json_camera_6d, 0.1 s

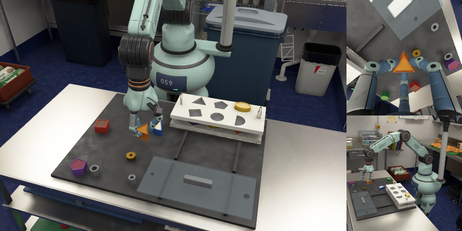R -92 40 922, -1 80 60, -100 5 -8, 25, tips 0 -20 146, 17 10 146, -18 11 146. Base. Camera 711, 0 -79 -61
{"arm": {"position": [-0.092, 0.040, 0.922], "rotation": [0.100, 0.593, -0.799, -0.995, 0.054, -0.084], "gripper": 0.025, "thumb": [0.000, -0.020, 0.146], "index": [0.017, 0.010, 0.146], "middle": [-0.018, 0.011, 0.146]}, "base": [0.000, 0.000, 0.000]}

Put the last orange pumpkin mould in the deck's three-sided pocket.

{"arm": {"position": [-0.047, 0.002, 0.954], "rotation": [0.125, 0.596, -0.793, -0.992, 0.075, -0.101], "gripper": 0.010, "thumb": [0.000, -0.009, 0.141], "index": [0.004, 0.001, 0.139], "middle": [-0.005, 0.003, 0.139]}, "base": [0.000, 0.000, 0.000]}
